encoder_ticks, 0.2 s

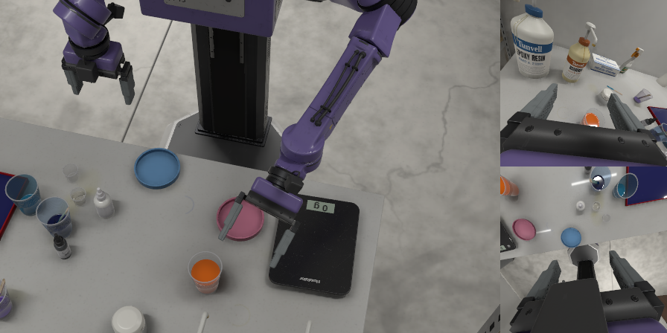R joints 152 -2 28 66 23 -107 60, 533 -80 300, 0 0 -100, 0 -100 0, 94. L joints 133 38 30 87 35 6 105, 744 257 198, 88 -27 -38, -20 -96 22, 94. Torso joints 733. Camera 1302 386 1359, -53 -12 -84, -23 97 1
3776,2027,2366,2798,2306,833,2732,94,3563,2483,2391,3035,2443,2118,3248,94,733

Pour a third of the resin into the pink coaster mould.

3776,2027,2366,2798,2306,833,2732,94,3541,2461,2343,2986,2444,1898,3232,94,733
